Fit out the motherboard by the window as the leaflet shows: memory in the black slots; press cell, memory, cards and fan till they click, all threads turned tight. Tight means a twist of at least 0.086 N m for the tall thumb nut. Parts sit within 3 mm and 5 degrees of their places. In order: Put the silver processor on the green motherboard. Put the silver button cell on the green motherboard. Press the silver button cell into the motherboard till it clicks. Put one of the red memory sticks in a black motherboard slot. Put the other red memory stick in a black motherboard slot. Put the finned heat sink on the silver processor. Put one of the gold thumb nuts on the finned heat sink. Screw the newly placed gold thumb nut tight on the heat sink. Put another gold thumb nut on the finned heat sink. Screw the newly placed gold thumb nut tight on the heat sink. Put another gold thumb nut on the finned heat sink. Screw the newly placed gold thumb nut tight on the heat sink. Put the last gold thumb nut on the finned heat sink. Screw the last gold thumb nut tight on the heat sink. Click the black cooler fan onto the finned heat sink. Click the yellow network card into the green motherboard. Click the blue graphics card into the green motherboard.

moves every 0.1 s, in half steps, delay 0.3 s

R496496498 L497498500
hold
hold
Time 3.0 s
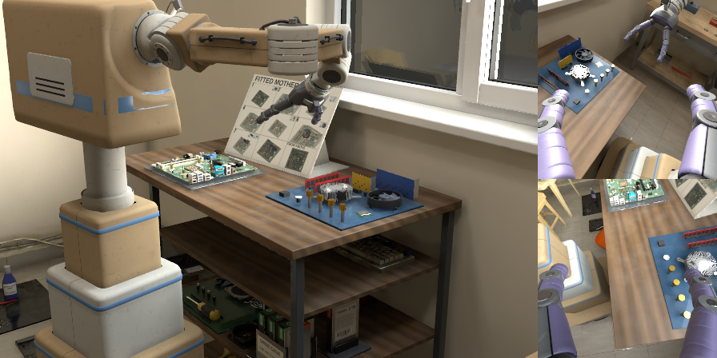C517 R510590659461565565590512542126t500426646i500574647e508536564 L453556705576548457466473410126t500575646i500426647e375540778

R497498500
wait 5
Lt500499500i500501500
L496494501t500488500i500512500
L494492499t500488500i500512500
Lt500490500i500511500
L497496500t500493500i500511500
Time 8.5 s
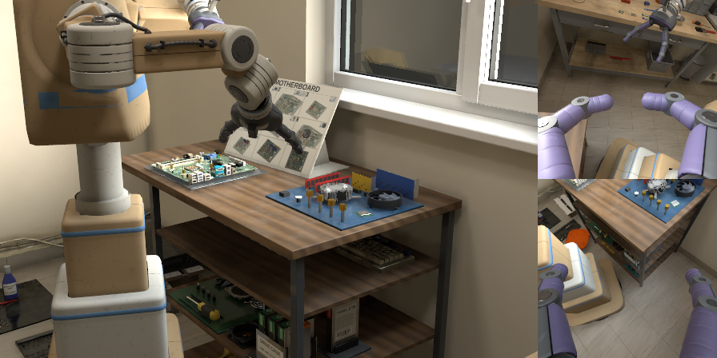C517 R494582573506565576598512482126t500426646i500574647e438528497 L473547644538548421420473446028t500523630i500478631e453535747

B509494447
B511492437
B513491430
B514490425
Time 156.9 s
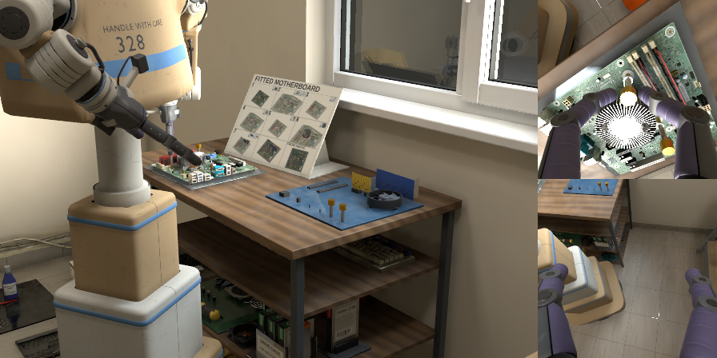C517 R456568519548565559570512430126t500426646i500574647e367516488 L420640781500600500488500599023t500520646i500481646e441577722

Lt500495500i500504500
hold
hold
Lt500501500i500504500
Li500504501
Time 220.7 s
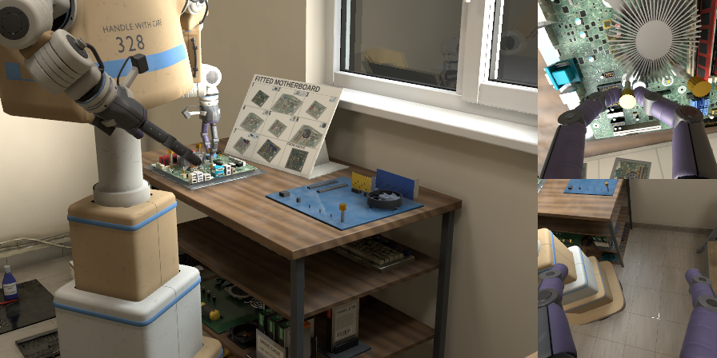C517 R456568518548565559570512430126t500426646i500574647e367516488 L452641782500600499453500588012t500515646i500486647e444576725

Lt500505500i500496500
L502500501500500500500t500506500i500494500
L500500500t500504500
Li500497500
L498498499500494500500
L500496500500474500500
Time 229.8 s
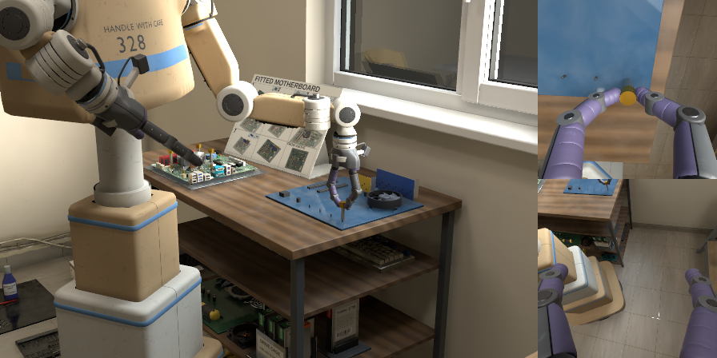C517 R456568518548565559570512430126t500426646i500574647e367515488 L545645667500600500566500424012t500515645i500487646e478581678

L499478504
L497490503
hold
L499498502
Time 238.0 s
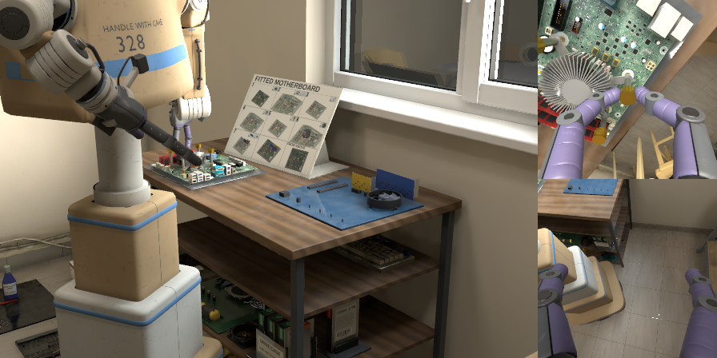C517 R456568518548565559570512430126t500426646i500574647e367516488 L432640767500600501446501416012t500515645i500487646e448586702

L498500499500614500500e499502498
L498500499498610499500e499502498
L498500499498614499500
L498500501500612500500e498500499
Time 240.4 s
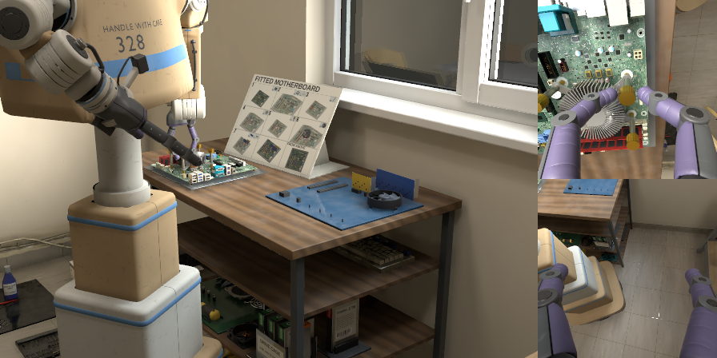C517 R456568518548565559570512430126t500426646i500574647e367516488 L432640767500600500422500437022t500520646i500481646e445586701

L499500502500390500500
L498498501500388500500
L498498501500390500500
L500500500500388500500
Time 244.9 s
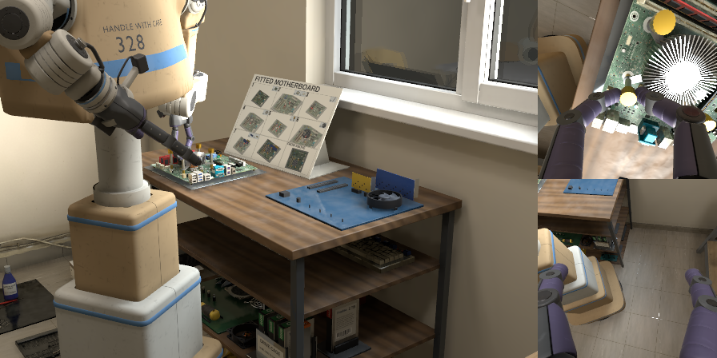C517 R456568518548565559570512430126t500426646i500574647e367516488 L432640766500600500565500576012t500515645i500487646e438585705

L502498501500612500500
L500498500501612498500
L500498500501614498500
L500498500500614500500
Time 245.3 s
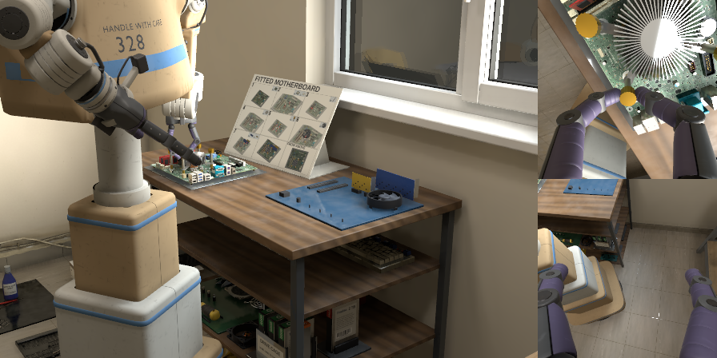C517 R456568518548565559570512430126t500426646i500574647e367516488 L432640767499600500600501504012t500515645i500487646e441586702

L500498500500612500500
L500498500500614500500
L501498498500612500500
L501498498500612500500
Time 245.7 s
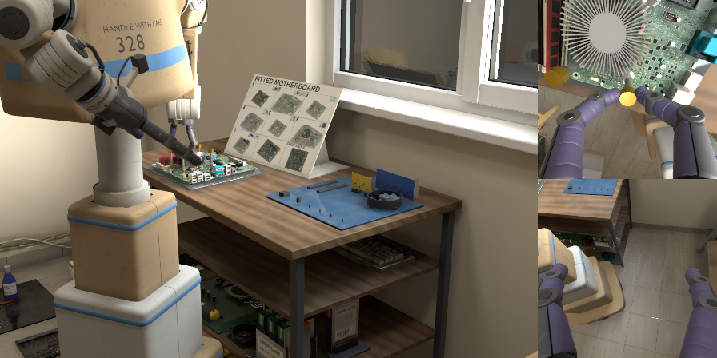C517 R456568518548565559570512430126t500426646i500574647e367516488 L432640767500600500570500429012t500515645i500487646e443586701

L500498500500614500500
L500498500498612499500
L500498500498614499500
L500498500500614500500
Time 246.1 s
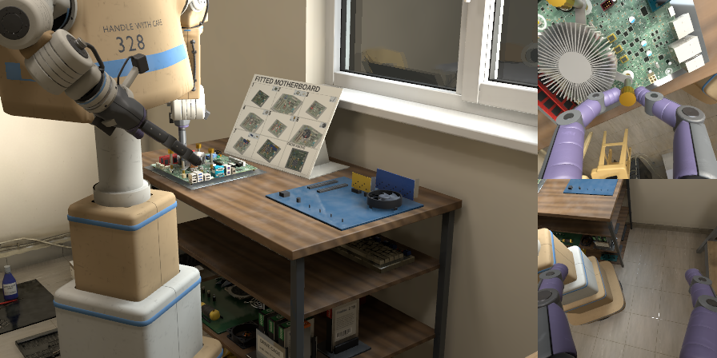C517 R456568518548565559570512430126t500426646i500574647e367516488 L432640767499600500496500400012t500515645i500487646e445586700

L500498500500614500500
L500498500500612500500
L500498500498612499500
L500498500498614499500
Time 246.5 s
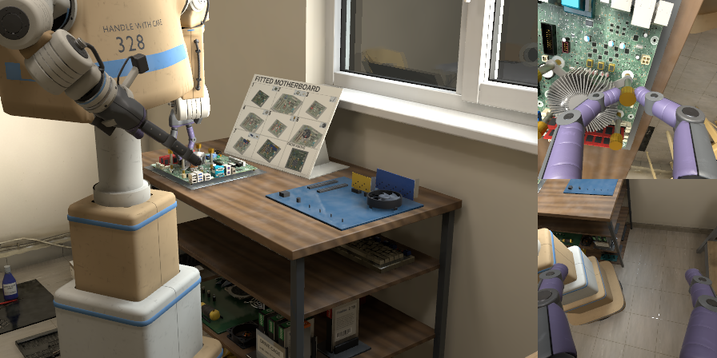C517 R456568518548565559570512430126t500426646i500574647e367516488 L432640767500600500430500428012t500515645i500487646e447586701

L498498499500614500500e502500501
L498498499500612500500
L500498500500608500500e499500496
L500498500500596500500
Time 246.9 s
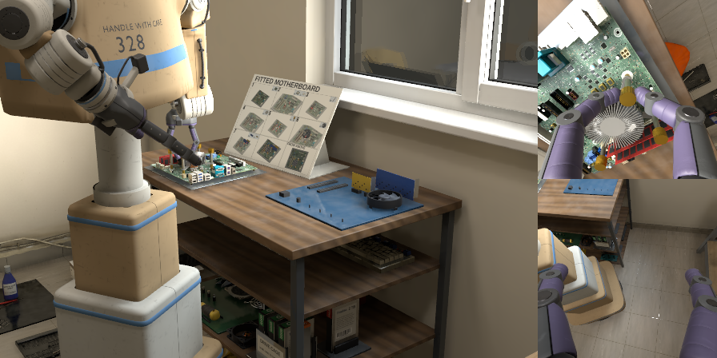C517 R456568518548565559570512430126t500426646i500574647e367516488 L432641766500600500401500512012t500515645i500487646e448586704

L498498499500572500500
L500498500500536500500
L500498500500510500500
hold
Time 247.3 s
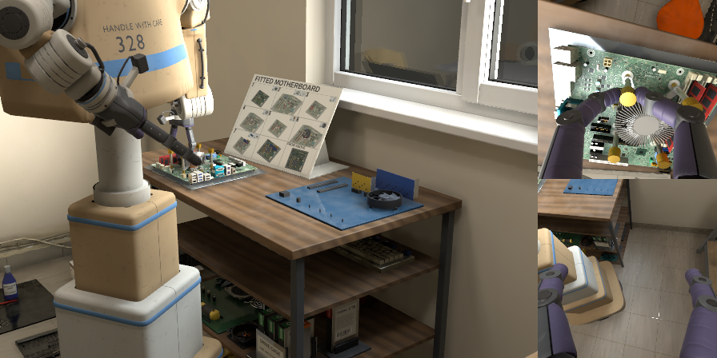C517 R456568518548565559570512430126t500426646i500574647e367516488 L432641766500600500431500572012t500515645i500487646e449585704

hold
L500498500500496500500t500493497i500511496
L500498500500490500500t500499500i500501500
L500498500500466500500t500502500i500498500
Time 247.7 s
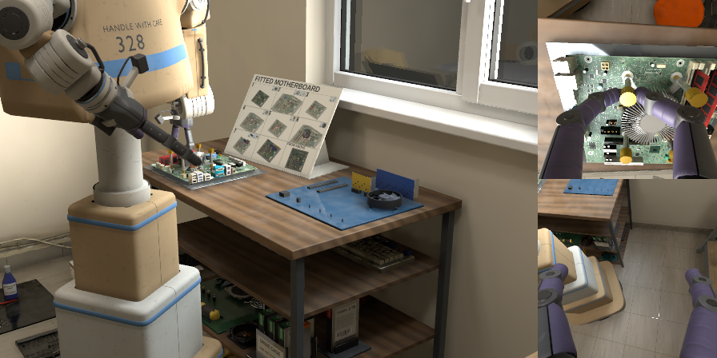C517 R456568518548565559570512430126t500426646i500574647e367516488 L432641766500600500434500575012t500515645i500487645e449585704

L500498500500438500500t500503500i500497500
L499500502500412500500
L499500502500398500500i500498500
L499498502500390500500i500498500
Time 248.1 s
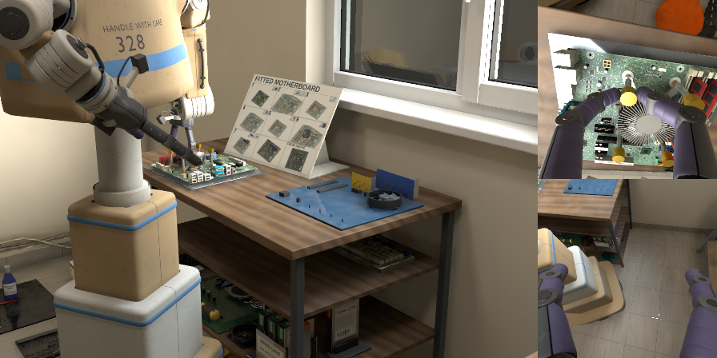C517 R456568518548565559570512430126t500426646i500574647e367516488 L432640766500600500418500557017t500518646i500485646e448586703

L499498502500388500500t500501500i500497500
L499498502500386500500
L499500502500388500500
L499500502500388500500
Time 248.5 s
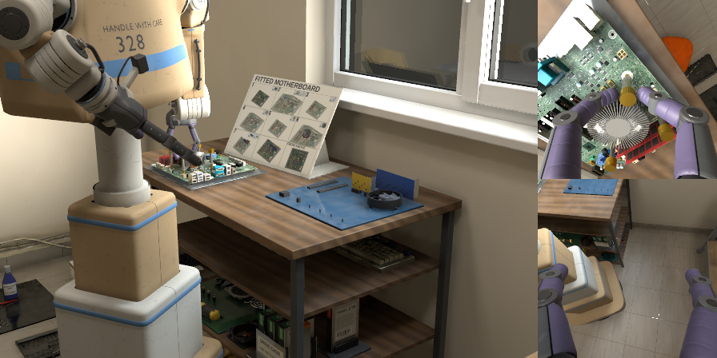C517 R456568518548565559570512430126t500426646i500574647e367516488 L432640766500600500402500483021t500519646i500482646e447586701

L500500500500388500500
L500498500500386500500
L499498502500388500500
L499498502500390500500i500499501
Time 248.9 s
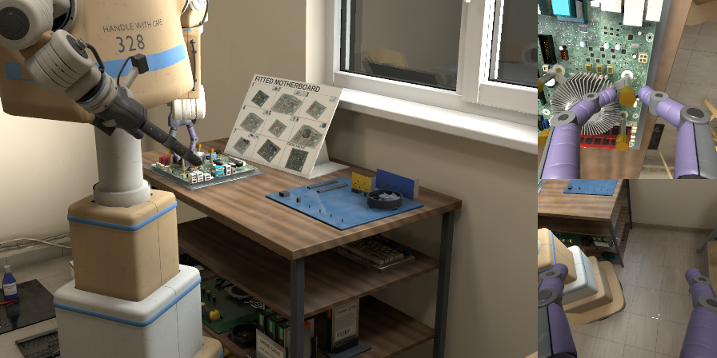C517 R456568518548565559570512430126t500426646i500574647e367516488 L432641766500600500446500416023t500520646i500481646e444586700

L499500502500390500500
L499500502500388500500
L499498502500388500500
L499498502500390500500e485494517
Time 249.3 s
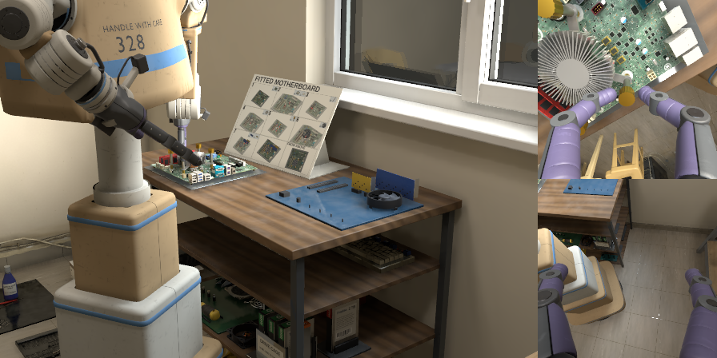C517 R456568518548565559570512430126t500426646i500574647e367516488 L432640766500600500524500403024t500520646i500480647e442586701

L498498501500390500500
L498500499500390500500
L500500500500390500500
L499498502500388500500
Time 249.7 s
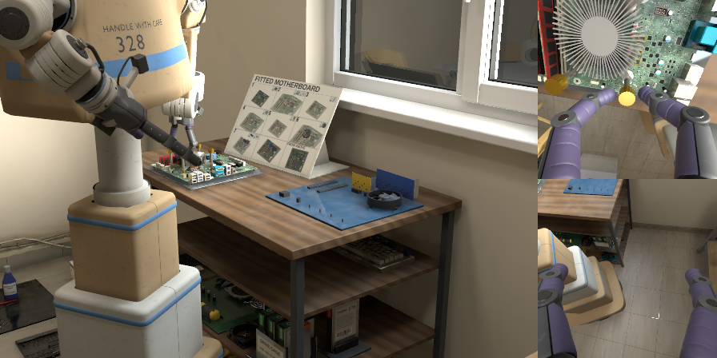C517 R456568518548565559570512430126t500426646i500574647e367516488 L432640766500600500588500452024t500520646i500480647e439585704

L499498502500386500500
L499500502498388499500e495496509
L500500500498390499500e499500502
L500498500500386500500e501500498
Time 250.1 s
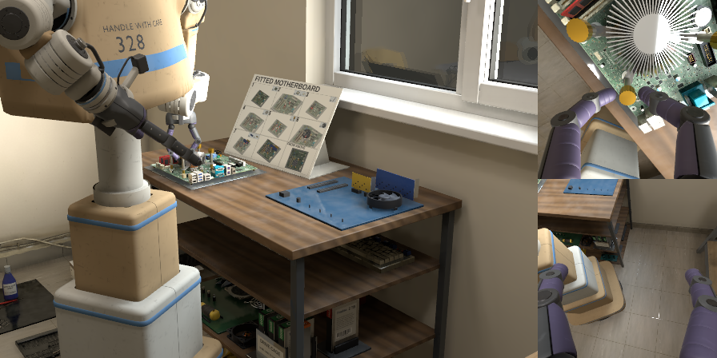C517 R456568518548565559570512430126t500426646i500574647e367516488 L432640766500600501595500532024t500520646i500480647e437583708

L500498500500388500500e498500499
L500500500500398500500e500500500
L500500500500414500500e500500500
L499498502500446500500
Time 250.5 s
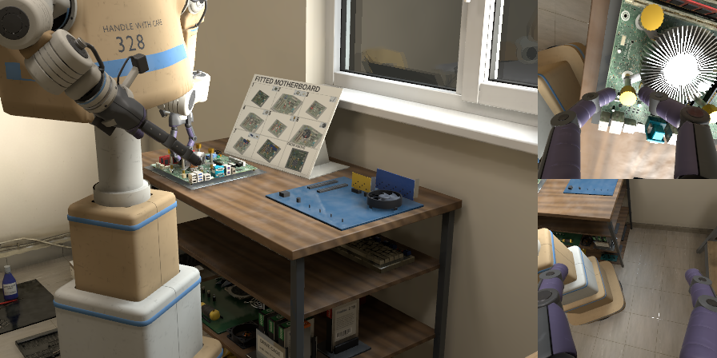C517 R456568518548565559570512430126t500426646i500574647e367516488 L432640766500600500542500591024t500520646i500480647e437583708

hold
hold
hold
Lt500496501i500506500
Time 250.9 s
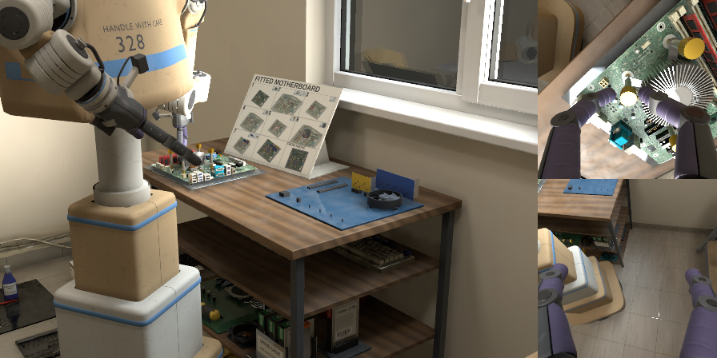C517 R456568518548565559570512430126t500426646i500574647e367516488 L432640766500600500502500600024t500520646i500480647e437583708

hold
Lt500495500i500506500
Lt500499500i500506500
Lt500497499i500503499
Lt500492497i500510496
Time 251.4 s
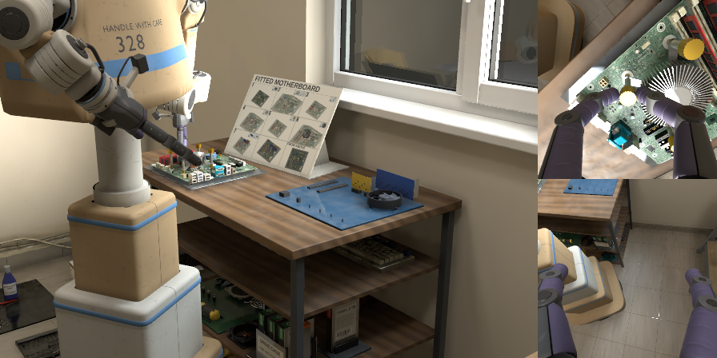C517 R456568518548565559570512430126t500426646i500574647e367516488 L432640766500600500502500600015t500517647i500485647e437583708

Lt500486494i500518491
Lt500483493i500523489
L500498500500516500500i500522489
L500498500500544500500
L500498500500574500500
L500498500500596500500
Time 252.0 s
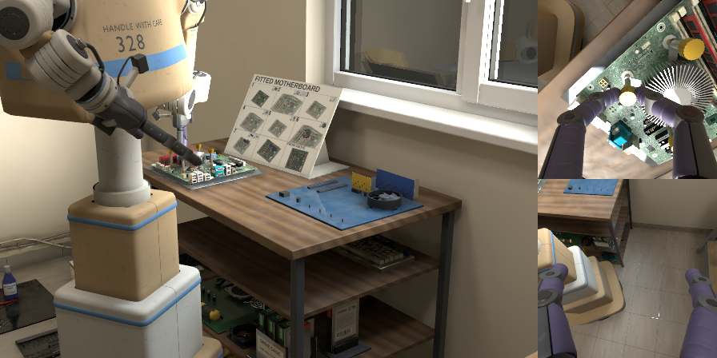C517 R456568518548565559570512430126t500426646i500574647e367516488 L432640766500600500503500600012t500515646i500486646e437583708

L500498500500608500500
L500498500500614500500
L500498500500616500500
L500498500500612500500
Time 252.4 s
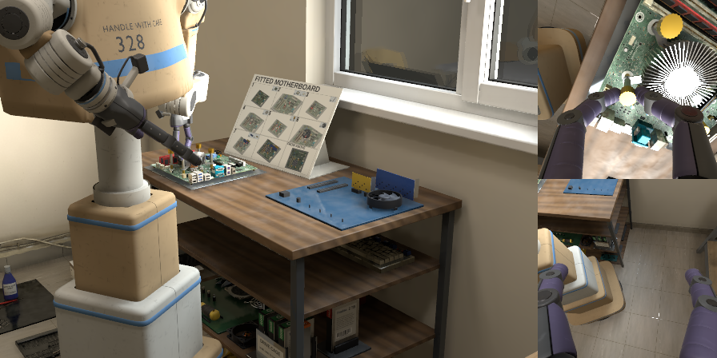C517 R456568518548565559570512430126t500426646i500574647e367516488 L432641766500600500556500583012t500515646i500486646e439584705

L500498500500612500500
L500498500500612500500
L500498500501612498500
L499498502501612498500
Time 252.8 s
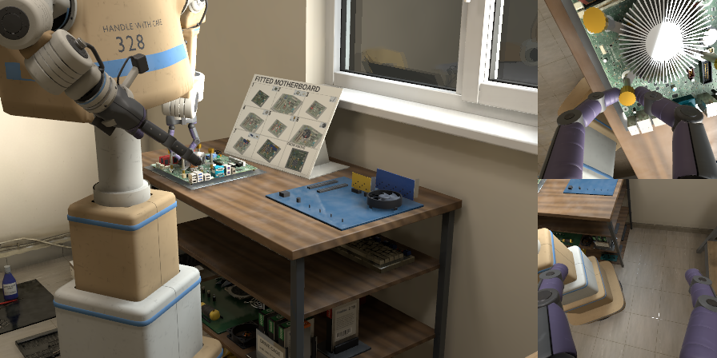C517 R456568518548565559570512430126t500426646i500574647e367516488 L432641767500600500599501514012t500515646i500486646e441585702

L500498500500614500500
L500498500500616500500
L500498500500614500500
L500498500500612500500
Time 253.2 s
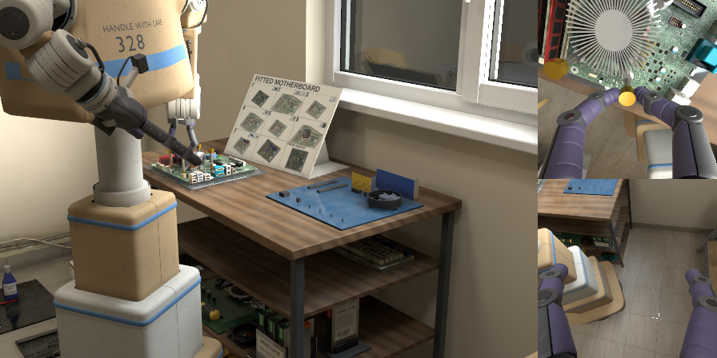C517 R456568518548565559570512430126t500426646i500574647e367516488 L432641767500600500578500437012t500514646i500486646e443586701

L500498500500610500500
L500498500500610500500
L500498500498612499500
L500498500498614499500
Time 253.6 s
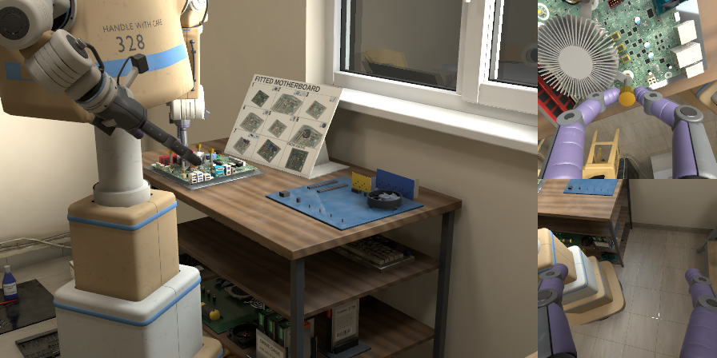C517 R456568518548565559570512430126t500426646i500574647e367516488 L432641767499600500506500400012t500514646i500486646e445586700

L500498500500612500500
L500498500500610500500
L500498500500612500500
L500498500498614499500
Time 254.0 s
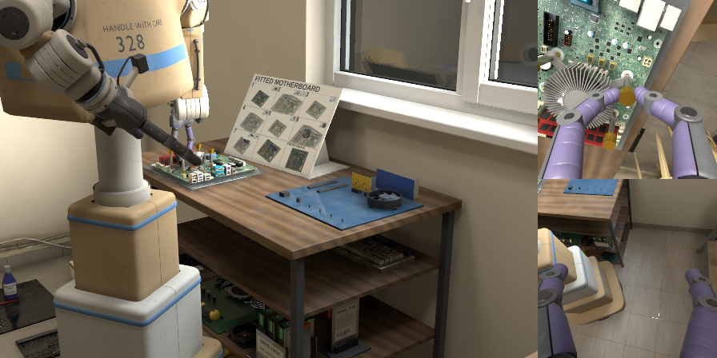C517 R456568518548565559570512430126t500426646i500574647e367516488 L432641767500600500431500428012t500514646i500486646e447586702

L501498498498614499500e503500503
L501498498500612500500
L501498498500610500500e499502496
L500498500500598500500
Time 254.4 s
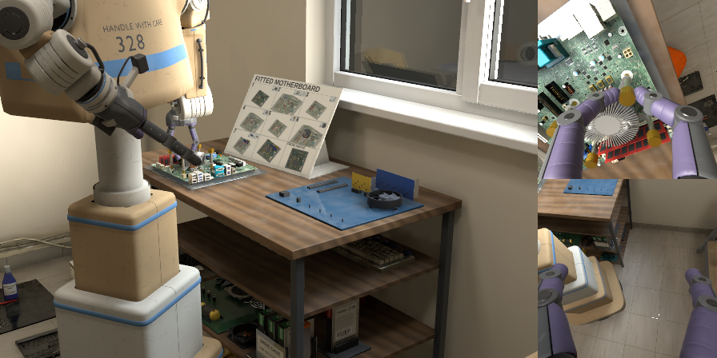C517 R456568518548565559570512430126t500426646i500574647e367516488 L432641767500600500400500492012t500514646i500486646e448586704

L500498500500570500500
L501498498500534500500e499502496
hold
hold
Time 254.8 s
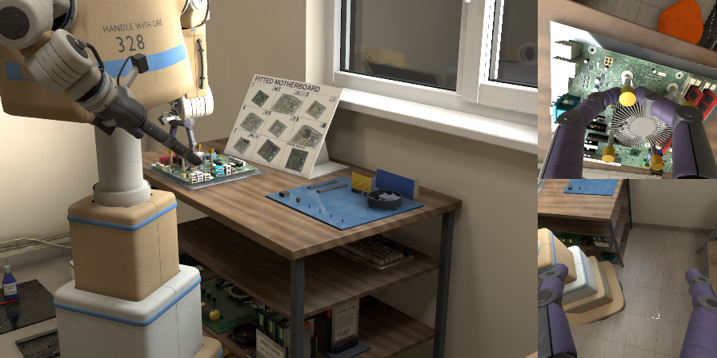C517 R456568518548565559570512430126t500426646i500574647e367516488 L432641767500600500428500569012t500515646i500486646e449586704

hold
L500498500500494500500t500492497i500512496
L500498500500486500500t500501500i500501500
L500498500500464500500t500502500i500498500
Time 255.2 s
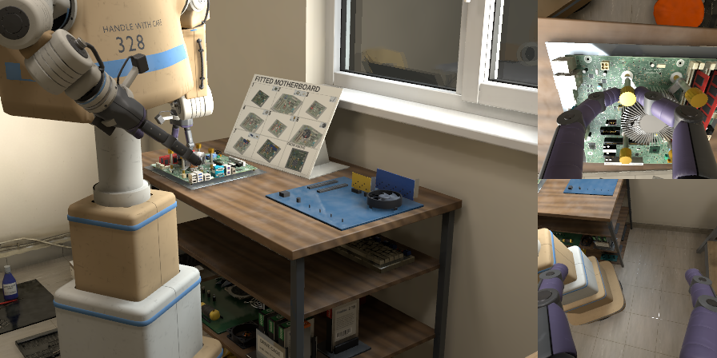C517 R456568519548565559570512430126t500426646i500574647e367516488 L432641767500600500434500576012t500515646i500486646e448586703

L500498500500438500500t500504500i500496500
L500498500500412500500t500503500i500495500
L500500500500394500500
L499500502500388500500
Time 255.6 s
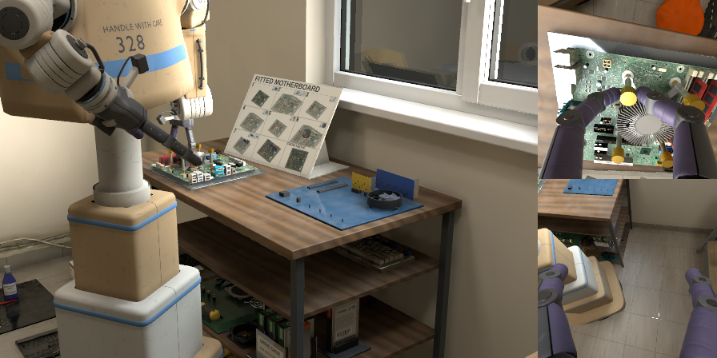C517 R456568518548565559570512430126t500426646i500574647e367516488 L432641766500600500418500557017t500518646i500484647e448586702

L499498502500388500500
L499498502500388500500
L499498502500388500500
L499500502500388500500
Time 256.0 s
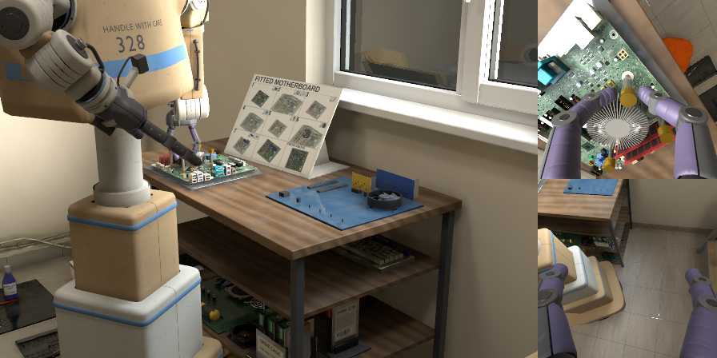C517 R456568518548565559570512430126t500426646i500574647e367516488 L432641766500600500402500482023t500520647i500480647e446586701

L499500502500388500500
L499500502500388500500
L499498502500390500500
L499498502501388498500
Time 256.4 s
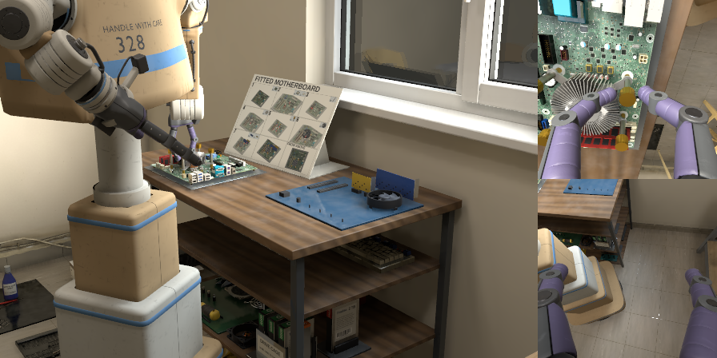C517 R456568518548565559570512430126t500426646i500574647e367516488 L432641766500600500447500415023t500520647i500480647e444586700

L498498501501386498500
L499500502500390500500
L499500502500388500500
L499498502500390500500
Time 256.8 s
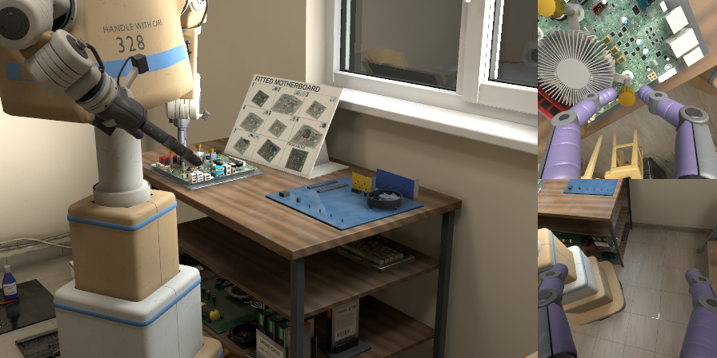C517 R456568518548565559570512430126t500426646i500574647e367516488 L432640766500600500525500403023t500520647i500480647e442586702

L500498500498388499500
L500500500498388499500
L499500502500388500500
L499498502500390500500
